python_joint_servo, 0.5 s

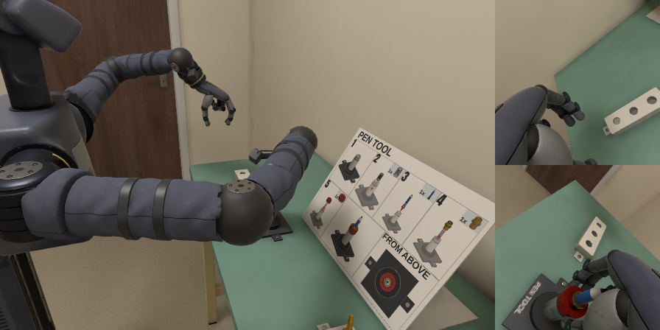R joints 90 27 -91 79 117 -64 -48, 559 -27 92, -1 -1 -100, -6 100 -1, 32, tips 14 23 124, 24 70 125, 6 69 125, -10 40 64, -21 39 57. L joints 122 70 -102 122 79 -77 53, 489 284 217, 0 0 -100, -100 1 0, 50, tips 15 -14 124, 24 -79 126, 6 -79 125, -10 -40 66, -21 -39 59. Torso joints 628. Base. Camera 252 -759 564, 28 86 -43, 95 -31 1
right.servo_j([1.575, 0.474, -1.580, 1.372, 2.041, -1.112, -0.845])
right.gripper.move(0.032)
right.move_thumb(0.014, 0.023, 0.124)
right.move_index(0.024, 0.070, 0.125)
right.move_middle(0.006, 0.069, 0.125)
right.move_ring(-0.010, 0.040, 0.064)
right.move_little(-0.021, 0.039, 0.057)
left.servo_j([2.127, 1.224, -1.783, 2.127, 1.387, -1.335, 0.922])
left.gripper.move(0.050)
left.move_thumb(0.015, -0.014, 0.124)
left.move_index(0.024, -0.079, 0.126)
left.move_middle(0.006, -0.079, 0.125)
left.move_ring(-0.010, -0.040, 0.066)
left.move_little(-0.021, -0.039, 0.059)
torso.move(0.628)
base.move(0.000, 0.000, 0.000)

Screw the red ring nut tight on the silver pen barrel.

right.servo_j([1.832, 0.541, -1.917, 1.731, 1.516, -0.725, 0.415])
right.gripper.move(0.017)
right.move_thumb(0.019, 0.054, 0.114)
right.move_index(0.021, 0.053, 0.120)
right.move_middle(0.005, 0.055, 0.120)
right.move_ring(-0.010, 0.040, 0.059)
right.move_little(-0.020, 0.039, 0.054)
left.servo_j([2.127, 1.224, -1.783, 2.126, 1.387, -1.336, 0.921])
left.move_middle(0.006, -0.080, 0.126)
left.move_ring(-0.010, -0.040, 0.065)
